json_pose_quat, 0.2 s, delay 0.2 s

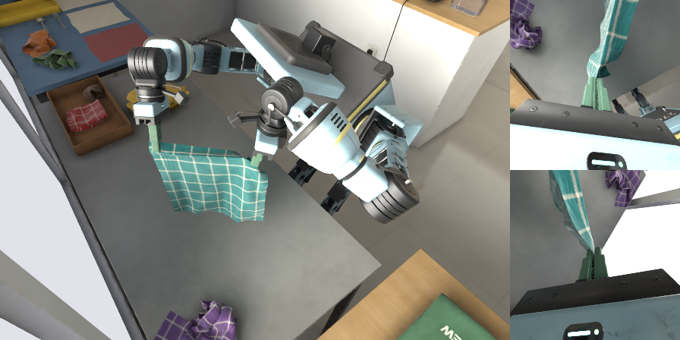R 666 -23 335, 27 35 -90, 59 68 44, 2. L 478 154 323, 19 -18 -96, -66 -76 1, 2. Base. Camera 809 620 954, -37 -53 -76, -82 58 0
{"right": {"position": [0.666, -0.023, 0.335], "rotation": [0.067, 0.336, 0.914, 0.217], "gripper": 0.002}, "left": {"position": [0.478, 0.154, 0.323], "rotation": [0.049, 0.929, -0.346, 0.123], "gripper": 0.002}, "base": [0.000, 0.000, 0.000]}

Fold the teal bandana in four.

{"right": {"position": [0.670, -0.026, 0.335], "rotation": [0.066, 0.339, 0.914, 0.214], "gripper": 0.003}, "left": {"position": [0.476, 0.157, 0.322], "rotation": [0.046, 0.930, -0.347, 0.111], "gripper": 0.003}}
